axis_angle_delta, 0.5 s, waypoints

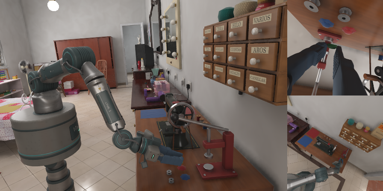R 706 -397 829, 90 3 -44, -3 100 1, 21. Camera 563 -1090 1278, 2 97 -25, 100 -5 -8

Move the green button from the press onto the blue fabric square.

position: -9.7 6.8 1.3; rotation: -0.31 0.88 0.35 3.3; gripper: 1.7
